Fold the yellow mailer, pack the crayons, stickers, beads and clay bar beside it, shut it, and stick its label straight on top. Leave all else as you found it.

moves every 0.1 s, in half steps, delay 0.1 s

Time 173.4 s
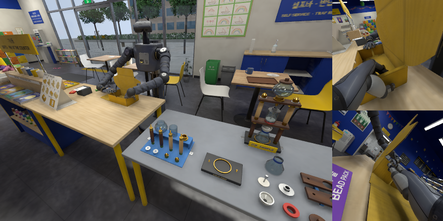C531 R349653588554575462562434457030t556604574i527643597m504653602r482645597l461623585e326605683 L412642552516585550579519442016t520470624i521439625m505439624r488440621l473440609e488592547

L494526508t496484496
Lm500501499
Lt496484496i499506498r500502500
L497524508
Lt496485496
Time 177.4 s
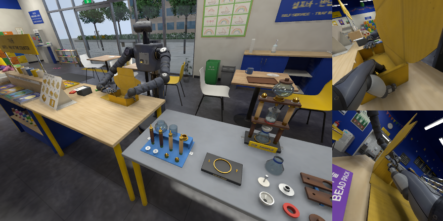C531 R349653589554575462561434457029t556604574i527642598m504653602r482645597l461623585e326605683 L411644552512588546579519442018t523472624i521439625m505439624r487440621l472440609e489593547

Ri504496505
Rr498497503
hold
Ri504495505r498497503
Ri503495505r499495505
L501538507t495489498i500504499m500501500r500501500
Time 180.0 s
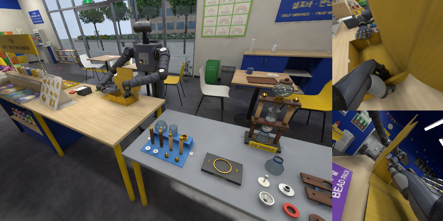C531 R349653588554575462562434457029t556604574i527642598m504653602r483646597l461623585e326605683 L411641553538589526580483442020t518473625i521438626m504436626r488436622l472441609e485583543

L504502496501500501500t499491498i500504499m500502499r500502499l501500500
Ri503496504 L506502495503500503500t501478493i499510496m500505497r500504499
Ri502496504 L507502493504500504500t503467487i499516494m500508496r500505498
L507502493505500506500t504467486i499517493m500510496l500502499
Ri502496505 L506500495507500507500i499519492m500510496r500505498l500503499
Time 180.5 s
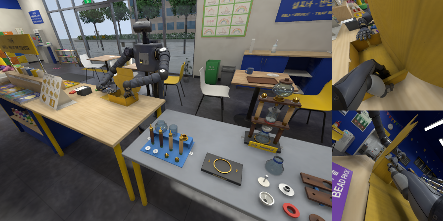C531 R349653588554575462562434458029t556604574i527642598m504653602r482645597l461623585e326605683 L413641552535589529580488441011t517465623i521440625m504438625r488438621l472441609e488584543

L502500496507500510500i499519492m500510496r500504499
Ri503497504 L500500497508500512500t503477489i499519492m500506498r500501500
Ri503497504 L502500496508500512500r500501500
L503500497510500510500
Ri504497503r496493508 L501500499508500509500
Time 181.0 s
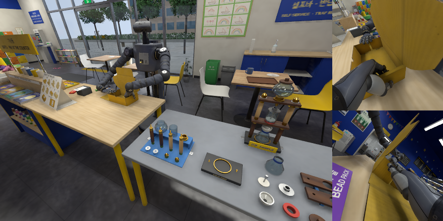C531 R349653588554575462562434458031t556604574i526645595m504653602r482645597l461623585e326605683 L413640552525590536581501441003t519460622i523441625m504442624r488442620l472443609e491587544

Ri504496505 L501500499505500506500
Rr496492508 L501502499504500504500
Ri503496504r496493507 L500502500t501479490i496521491m501506497
hold
Ri503494506r496492507 Lt502478491i499522491m500508497
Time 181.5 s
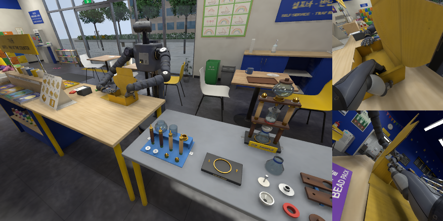C531 R349652588554575461561434457031t556604574i526645595m504653602r482645598l461623585e326605683 L413640552522590538580506441003t517460622i516442625m504442624r488442620l472443609e492588545

Ri504494506r496493507
Ri504495505
Ri504494506 Lt497475489i491521490m501505498r500501500
Ri503495505r496494506
Ri503494506
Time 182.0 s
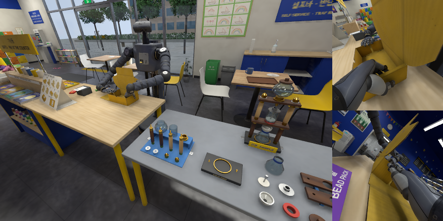C531 R349652588554575461561433457030t556604574i527644596m504653602r482644599l461623585e326605683 L413640552522590538581505441003t523461623i525443626m504444624r488443620l472443609e492588545

Ri504495504r496495505 L499504501503500500500
Ri504494505 L497510506508498500500
Ri504496503 L496514507510496502500e500506503
Ri504495503r497495505 L496514504
Ri504497501 L496516504504500499500
